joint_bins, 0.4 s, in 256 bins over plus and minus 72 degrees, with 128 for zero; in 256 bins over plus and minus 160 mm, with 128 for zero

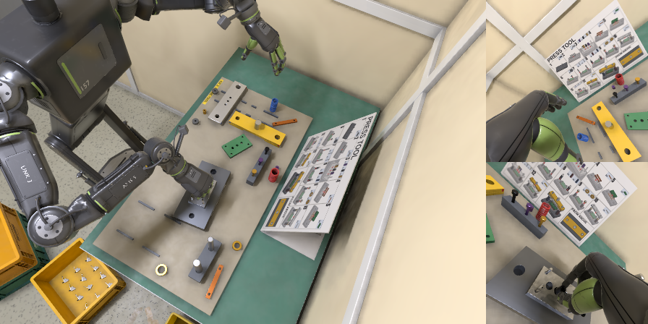R joints 62 35 -77 112 33 -80 69, 486 -84 76, 0 0 -100, 99 11 0, 1, tips 15 35 125, 16 59 126, 7 45 64, -10 42 58, -22 42 52. L joints 63 55 -32 114 60 -101 39, 487 291 292, 0 0 -100, -100 0 0, 96, tips 15 12 123, 21 -106 124, 4 -106 125, -13 -107 122, -28 -104 102. Torso joints 474. Base. Camera 719 -380 972, -16 44 -88, 89 46 7

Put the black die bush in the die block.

128 128 128 128 127 128 128 2 128 128 128 128 128 128 128 128 128 128 128 128 128 128 128 128 128 128 128 128 128 128 255 128 128 128 128 128 128 128 128 128 128 128 128 128 128 128 128 128 128 128
